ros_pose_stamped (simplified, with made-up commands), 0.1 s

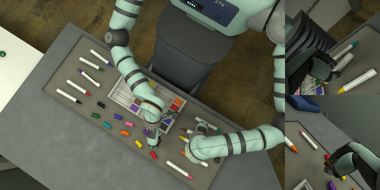R 521 109 901, -5 26 -96, 97 26 2, 11, tips 13 26 104, 17 50 105, 3 49 105. L 412 231 903, 16 6 -99, 97 20 17, 11, tips 13 -26 104, 19 -49 106, 3 -50 105. Base. Camera 560 63 1893, -16 -10 -98, -54 84 0
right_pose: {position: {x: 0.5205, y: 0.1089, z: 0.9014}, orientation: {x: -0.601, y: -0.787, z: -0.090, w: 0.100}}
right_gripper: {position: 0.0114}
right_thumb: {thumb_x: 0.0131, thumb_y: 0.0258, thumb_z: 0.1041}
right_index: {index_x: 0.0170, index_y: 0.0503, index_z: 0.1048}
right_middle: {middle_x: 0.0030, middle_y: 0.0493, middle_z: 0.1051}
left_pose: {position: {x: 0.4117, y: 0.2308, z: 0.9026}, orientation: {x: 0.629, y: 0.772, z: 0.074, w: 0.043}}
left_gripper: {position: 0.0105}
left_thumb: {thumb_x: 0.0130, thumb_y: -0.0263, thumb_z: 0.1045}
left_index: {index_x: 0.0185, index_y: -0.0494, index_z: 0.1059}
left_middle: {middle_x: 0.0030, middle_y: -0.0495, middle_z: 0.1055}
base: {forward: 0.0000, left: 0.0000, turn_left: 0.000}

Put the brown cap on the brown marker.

right_pose: {position: {x: 0.5269, y: 0.0850, z: 0.9331}, orientation: {x: -0.616, y: -0.721, z: -0.200, w: 0.246}}
right_gripper: {position: 0.0000}
right_thumb: {thumb_x: 0.0140, thumb_y: 0.0371, thumb_z: 0.1006}
right_index: {index_x: 0.0169, index_y: 0.0432, index_z: 0.1023}
right_middle: {middle_x: 0.0034, middle_y: 0.0452, middle_z: 0.1032}
left_pose: {position: {x: 0.4304, y: 0.1837, z: 0.9169}, orientation: {x: 0.462, y: 0.865, z: 0.152, w: 0.120}}
left_gripper: {position: 0.0000}
left_thumb: {thumb_x: 0.0138, thumb_y: -0.0397, thumb_z: 0.1001}
left_index: {index_x: 0.0176, index_y: -0.0403, index_z: 0.1028}
left_middle: {middle_x: 0.0034, middle_y: -0.0441, middle_z: 0.1036}
base: {forward: -0.0001, left: 0.0000, turn_left: 0.000}
